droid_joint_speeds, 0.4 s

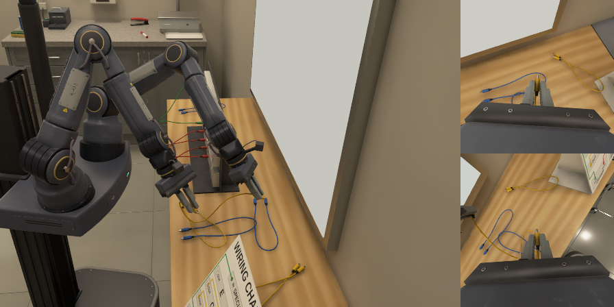R joints -68 52 -58 128 -68 -2 136, 447 -134 178, 53 -16 -83, -61 -76 -24, 11. L joints -13 60 20 79 102 -37 -116, 641 -43 183, 56 -13 -82, -22 -98 1, 11. Torso joints 582. Base. Camera 641 -1094 950, -8 86 -51, 99 11 4

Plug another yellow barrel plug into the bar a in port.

[0.22, -0.79, 0.47, 0.01, 0.07, 0.69, -0.54, 1.00, -0.21, -0.74, -0.33, 1.22, -0.95, -0.02, 1.57, 1.00, -0.002, 0.000, 0.000, 0.000]
